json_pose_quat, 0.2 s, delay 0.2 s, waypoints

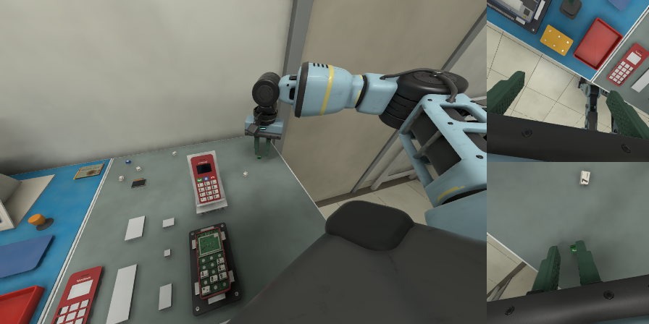R 537 -350 49, -1 0 -100, 75 66 0, 23. L 417 364 213, 0 0 -100, 0 -100 0, 110. Base. Head -35 43. Camera 213 -47 409, 60 -42 -68, -57 -82 0
{"right": {"position": [0.537, -0.350, 0.049], "rotation": [0.003, -0.410, -0.912, 0.001], "gripper": 0.023}, "left": {"position": [0.417, 0.364, 0.213], "rotation": [0.000, -1.000, 0.000, 0.000], "gripper": 0.110}, "base": [0.000, 0.000, 0.000], "head": [-0.609, 0.751]}

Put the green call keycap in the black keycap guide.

{"right": {"position": [0.552, -0.360, 0.029], "rotation": [-0.001, -0.410, -0.912, 0.001]}, "base": [-0.001, 0.000, 0.000]}
